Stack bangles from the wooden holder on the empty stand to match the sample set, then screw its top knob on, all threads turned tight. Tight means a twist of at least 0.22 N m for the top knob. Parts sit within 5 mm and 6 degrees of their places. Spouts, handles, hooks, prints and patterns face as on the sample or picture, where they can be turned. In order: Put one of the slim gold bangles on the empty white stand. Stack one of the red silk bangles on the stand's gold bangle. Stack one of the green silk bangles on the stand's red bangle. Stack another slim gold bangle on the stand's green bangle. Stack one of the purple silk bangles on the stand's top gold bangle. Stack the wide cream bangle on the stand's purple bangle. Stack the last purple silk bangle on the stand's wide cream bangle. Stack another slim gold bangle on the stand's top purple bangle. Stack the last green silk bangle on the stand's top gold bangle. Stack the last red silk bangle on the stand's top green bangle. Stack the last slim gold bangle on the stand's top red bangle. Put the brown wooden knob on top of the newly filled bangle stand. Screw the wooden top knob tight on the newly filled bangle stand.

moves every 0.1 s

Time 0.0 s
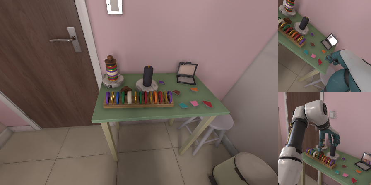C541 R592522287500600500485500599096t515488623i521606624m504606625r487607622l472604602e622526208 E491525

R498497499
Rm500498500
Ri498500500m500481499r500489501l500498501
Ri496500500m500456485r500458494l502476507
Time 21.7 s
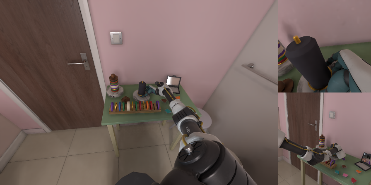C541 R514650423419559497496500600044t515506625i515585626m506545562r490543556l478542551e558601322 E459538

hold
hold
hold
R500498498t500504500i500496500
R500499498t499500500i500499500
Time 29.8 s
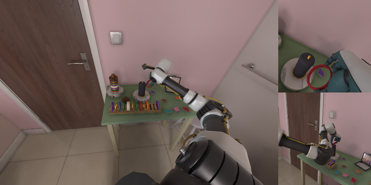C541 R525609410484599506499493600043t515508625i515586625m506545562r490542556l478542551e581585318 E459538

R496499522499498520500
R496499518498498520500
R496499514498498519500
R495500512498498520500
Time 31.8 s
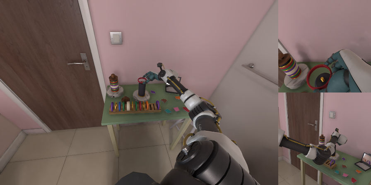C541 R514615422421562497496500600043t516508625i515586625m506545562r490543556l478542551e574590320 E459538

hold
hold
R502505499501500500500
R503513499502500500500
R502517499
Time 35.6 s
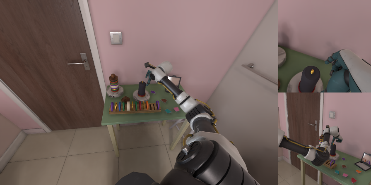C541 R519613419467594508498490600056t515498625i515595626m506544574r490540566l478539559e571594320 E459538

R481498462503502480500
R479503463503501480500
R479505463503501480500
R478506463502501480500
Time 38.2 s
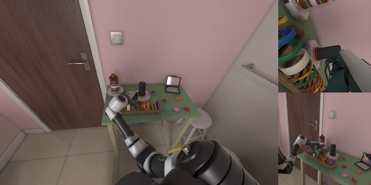C541 R500636383560577522491479597056t515498625i515595626m506544574r490540566l478539559e515630287 E459538

R500503500t500501500
R500513502t500506501i500494501m500500498r500500499l501501499
R500521504t500501500i500499500m500500499r500501500l501500500
R500524505t500506501i500494501m500500499r500501499l500500499
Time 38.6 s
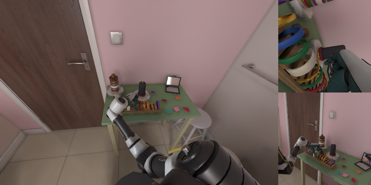C541 R500642384560577522491479597052t515501625i515592626m506544573r490540566l479539559e516631287 E459538

R499520504t500511500i500489500m500500497r500500497l500500497
R499513502t500499500i500501500m500500501r500500501l500500501
R500506500t500503500i500498500m500499500r500500499l501500500
R500502499t501493499i500508499m500500502r500500502l500500502
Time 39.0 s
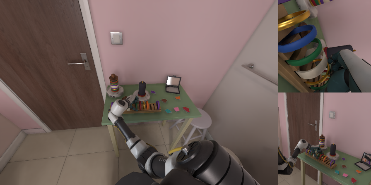C541 R500648385560577522491479597045t515506625i515588627m506543573r490540565l479539559e517631287 E459538

Rt500499499i500502499
Rt500506500i500495500m500500498r500500499l500500499
R500498499t500501500i500499500m500500501r500500501l501500500
Rt500502499i500498499r500500501
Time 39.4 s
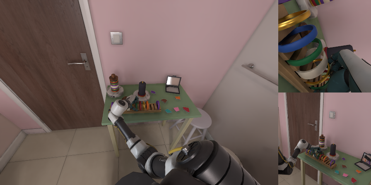C541 R500648385560577522491479597045t515506625i515588626m506543573r490540565l479539559e517631287 E459538

Ri500501500r500500501l500500501
R499498499t500508500i500493500m500500498r500500498l500500499
Rt501516499i501484499m500500497r500500497l500500497
R499497499t501516499i501483499m500500497r500500497
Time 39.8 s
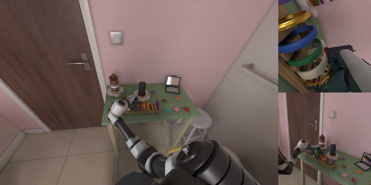C541 R500648385560577522491479597041t515508624i515586626m506544572r490540564l479539558e517631287 E459538

R500492499t501517499i501484499m500500497r500500497l501501497
R500486498m500500497r500500497
R500478497m500500497r500500497l501501498
R500472496500501501500m500500497r500500497l500500498
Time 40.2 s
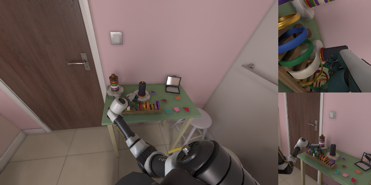C541 R500642385560577522491479597041t515509624i515586626m506544568r490540560l479540554e517630287 E459538

R501469499500501506500
R503469501499501512500m500500497r500501497l500500498
R505471504499500517500
R506473507499500519500m500500497l500501498
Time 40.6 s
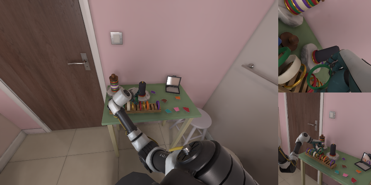C541 R501632386548585521495479598041t515509624i515586626m506544565r490541557l479540552e519629292 E459538

R507476510498500519500
R508477513498500520500m500501498r499501499l500501499
R508479515499500520500
R509481516499500520500
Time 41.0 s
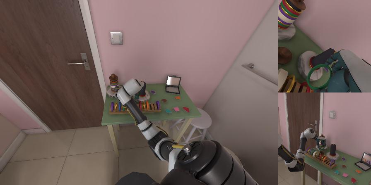C541 R503624391522596519501481598041t515509624i515586626m506544563r490542556l478541551e530625302 E459538

R510484517498500520500r500502499
R510486518498500520500
R510486519499500520500
R510487519499500520500
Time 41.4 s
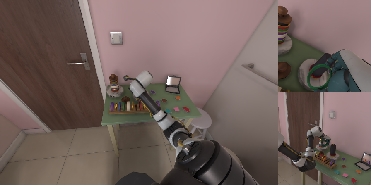C541 R506618400491598516506484599041t515509624i515586626m506545562r490543556l478541551e549616311 E459538

R510487519499500520500
R510488519498500520500
R510488519498500520500
R510488520499500521500
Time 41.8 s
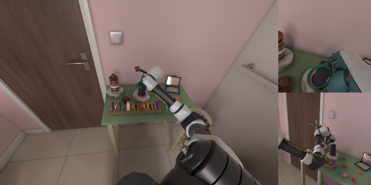C541 R509613408464592514510490599041t515509624i515586626m506545562r490543556l478541551e568602316 E459538

R510490519499500520500
R510490520499500520500
R510493521499501520500
R510497521499501520500
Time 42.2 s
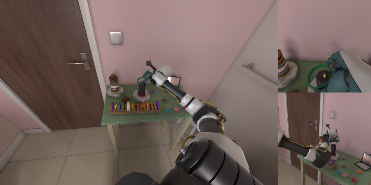C541 R512610417440579512513495599041t515509624i515586626m506545562r490543556l478541551e578591317 E459538

R509505517499500519500
R507511512499500518500
R505512506499500514500
R502509501500501509500
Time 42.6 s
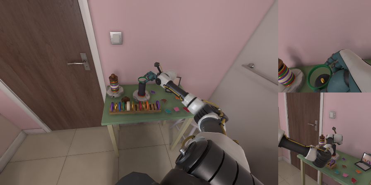C541 R514614422424564511514500599041t515509624i515586626m506545562r490543556l478541551e579590317 E459538

R500504499
R499501498500500501500
R500498498
hold
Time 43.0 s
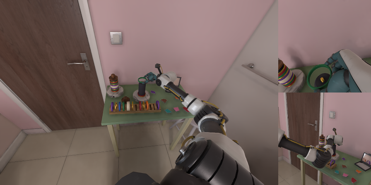C541 R514615422422562511514500599041t515509624i515586626m506545562r490543556l478541551e579591316 E459538

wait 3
R499498498
hold
hold
R499497498
hold
hold
R501506498501500502500
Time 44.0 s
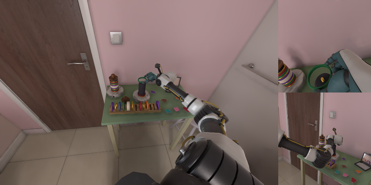C541 R514615422422562511514500599041t515509624i515586626m506545562r490543556l478541551e579591316 E459538

R502514498501500504500
R501518498501500504500
R500516499
R499517498
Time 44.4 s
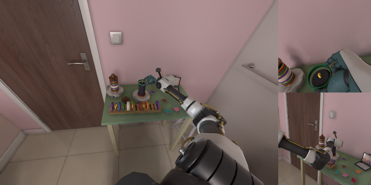C541 R514622422419558512514499599041t515509624i515586626m506545562r490543556l478541551e578594315 E459538

R500519498
R500526498
R500534499
R499539498
